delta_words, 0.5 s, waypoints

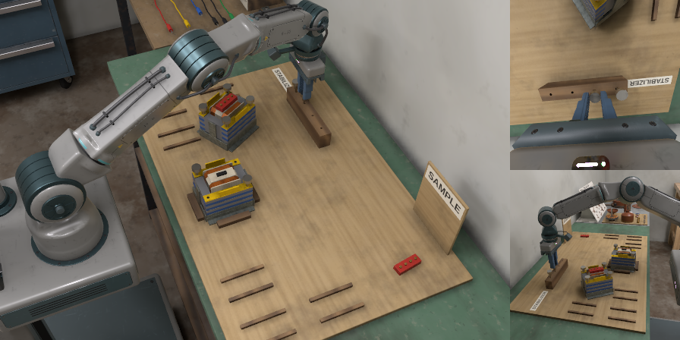R 123 1038 1172, 0 100 1, -37 0 93, 21. Base. Camera 1138, 0 76 66, 100 1 0

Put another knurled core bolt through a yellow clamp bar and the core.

R left 5 up 72 near 6 ccw 4 close 10 B500500500
